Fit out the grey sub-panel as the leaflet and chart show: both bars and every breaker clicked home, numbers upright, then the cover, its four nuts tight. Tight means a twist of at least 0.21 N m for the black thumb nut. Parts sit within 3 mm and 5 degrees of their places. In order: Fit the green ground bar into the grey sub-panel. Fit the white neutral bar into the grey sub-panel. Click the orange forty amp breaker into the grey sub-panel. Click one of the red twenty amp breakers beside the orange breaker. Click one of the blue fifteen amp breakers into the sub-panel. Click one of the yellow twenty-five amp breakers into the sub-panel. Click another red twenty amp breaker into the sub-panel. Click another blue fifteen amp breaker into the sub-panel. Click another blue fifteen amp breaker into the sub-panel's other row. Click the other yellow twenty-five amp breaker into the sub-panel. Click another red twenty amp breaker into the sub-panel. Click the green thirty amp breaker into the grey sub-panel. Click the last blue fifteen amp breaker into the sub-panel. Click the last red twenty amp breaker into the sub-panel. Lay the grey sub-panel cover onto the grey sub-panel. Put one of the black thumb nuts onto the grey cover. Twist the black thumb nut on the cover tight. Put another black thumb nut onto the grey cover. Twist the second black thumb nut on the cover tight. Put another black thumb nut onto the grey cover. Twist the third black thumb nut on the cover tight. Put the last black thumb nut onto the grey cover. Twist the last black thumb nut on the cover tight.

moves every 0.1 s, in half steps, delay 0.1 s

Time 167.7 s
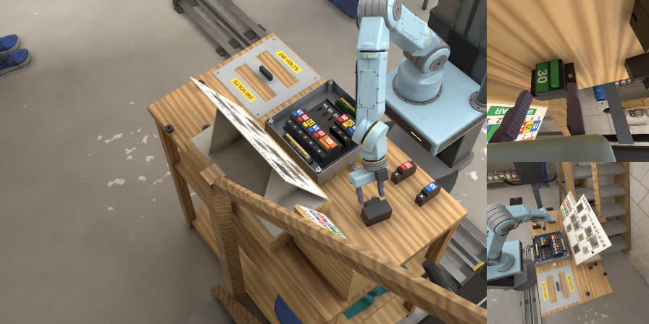C556 R575891474517587453594501535052e574794561

R498526495
R498512495
R497504497
hold
hold
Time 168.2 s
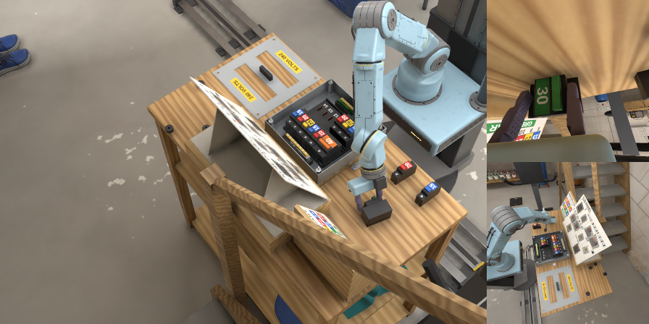C556 R574897472517587453594500535052e571798557

R500500500500500500460
R500500500500500500460
R500500500500500500460
R500500500500500500460
R500500500500500500490
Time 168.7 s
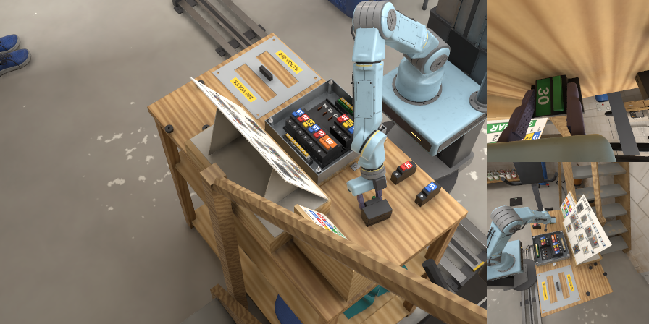C556 R574897472517587453594500535044e571798557

R500500500500500500490
R500500500500500500490
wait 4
R500486504501502497500
R498470510501508493500
R491446526501522482500
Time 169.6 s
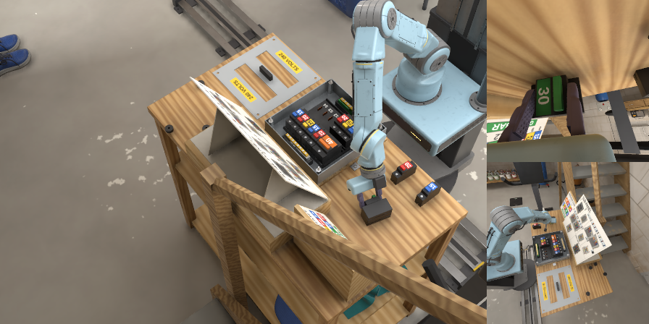C556 R574895473518587453594499533043e571797558

R486428543502540471500
R479412566506558454500
R474406581509572441500
R471406589511578434500
R472408591513576431500
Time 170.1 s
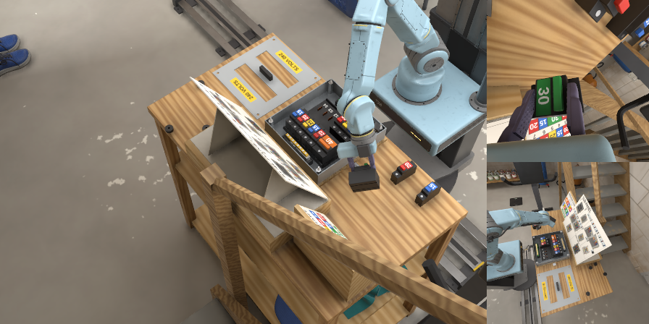C556 R568874489525581447590461483043e577787577

R469414590516574427500
R469424590518574427500
R469450590522572425500
R469476590523568422500
R466500593524566420500
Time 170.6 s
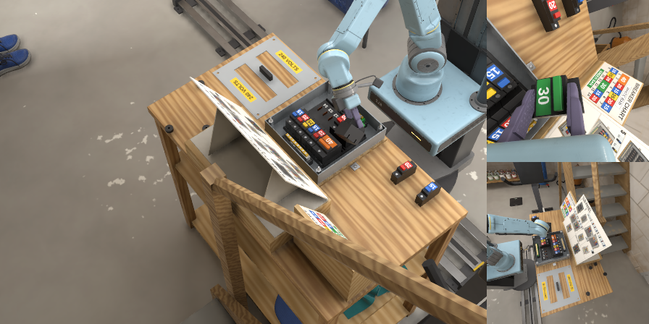C556 R561855514537570438516430431043e594778592

R467516595528564418500
R466522593530560419500
R467524589532558418500
R466524572529548426500e452522530
R462528547524538439500e444528527
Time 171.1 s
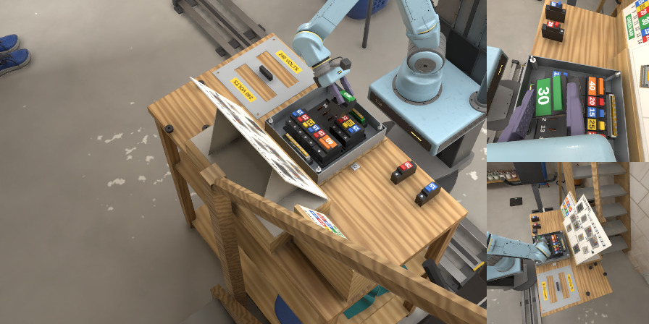C556 R552859538546555431432472432043e588780599

R463540520517524458500
R471550499510514478500
R482558493505506491500
R492560497
R498546501
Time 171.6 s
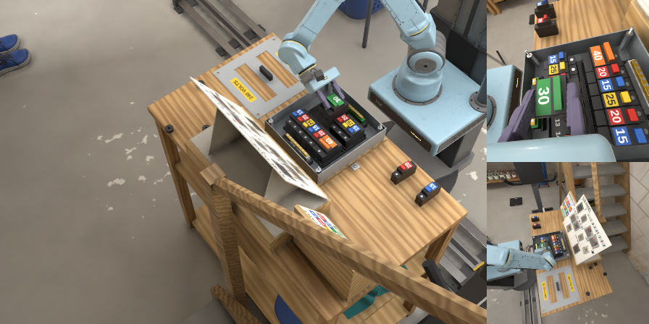C556 R545872542549550429418500443043e573788603

R500526500
R501512502
hold
hold
R500498500
hold
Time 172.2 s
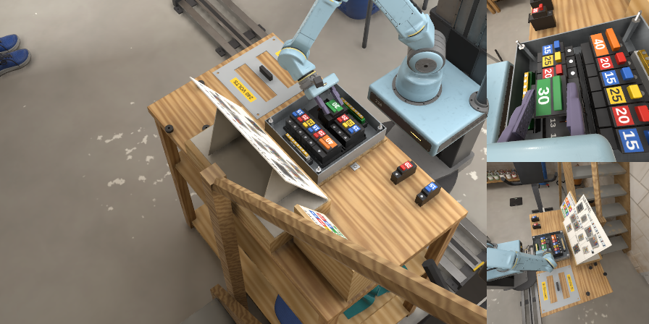C556 R544878542549550429418499443043e568791603

R502500499499500498500
R504502498
R503508497499500498500
R503514497
R503520497
R504524498
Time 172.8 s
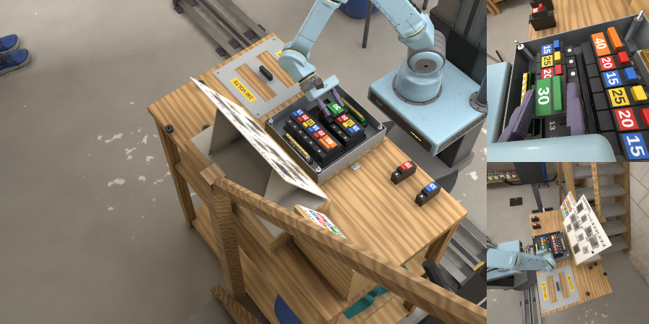C556 R545880541550549429418500443043e567792603

R503522497499500498500
R504516494
R504516494
R505514496
R503508497
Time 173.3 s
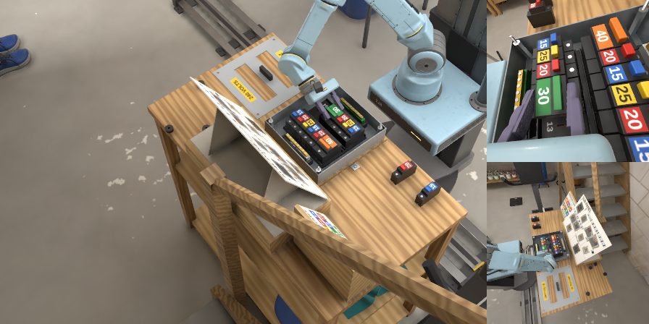C556 R545883541550549429418501443043e564794603

R504504498
R502500499
R502496499
hold
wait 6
R502496499499498503511
